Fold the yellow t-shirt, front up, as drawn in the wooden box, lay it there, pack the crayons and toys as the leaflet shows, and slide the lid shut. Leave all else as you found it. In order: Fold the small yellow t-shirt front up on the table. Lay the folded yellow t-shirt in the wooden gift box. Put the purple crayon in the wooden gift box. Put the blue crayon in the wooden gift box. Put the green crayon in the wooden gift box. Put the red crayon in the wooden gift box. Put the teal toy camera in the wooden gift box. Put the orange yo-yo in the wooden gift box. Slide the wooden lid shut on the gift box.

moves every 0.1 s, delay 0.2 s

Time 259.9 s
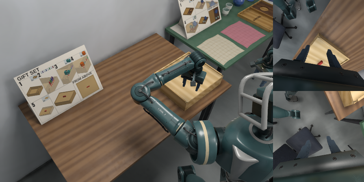C550 R669751475500600500468500595054e725693425 L571742458504600509410500544059e505709419

hold
hold
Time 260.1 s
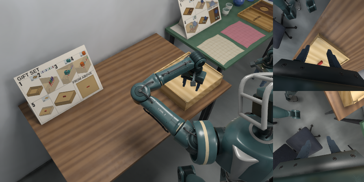C550 R669751475500600500468500595054e725693425 L571742458504600509410500544059e505709419

done
